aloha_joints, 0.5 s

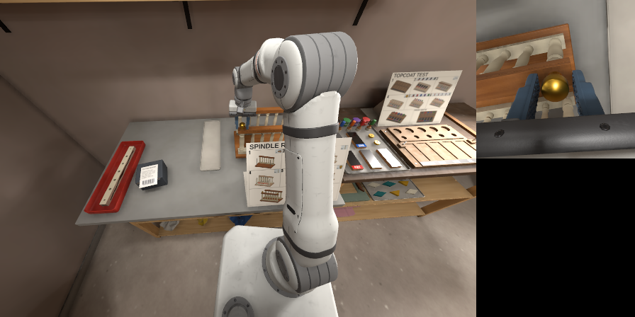R joints -19 26 95 0 59 -163, 576 182 217, 0 0 -100, -3 100 0, 36. Torso joints 482. Base. Camera -1 156 706, 62 5 -79, 8 -100 0
[-0.337, 0.450, 1.651, 0.004, 1.038, -2.839, 0.33, 0.482, 0.000, 0.000, 0.000]

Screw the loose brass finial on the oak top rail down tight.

[-0.337, 0.451, 1.651, 0.002, 1.038, -1.875, 0.00, 0.482, 0.000, 0.000, 0.000]
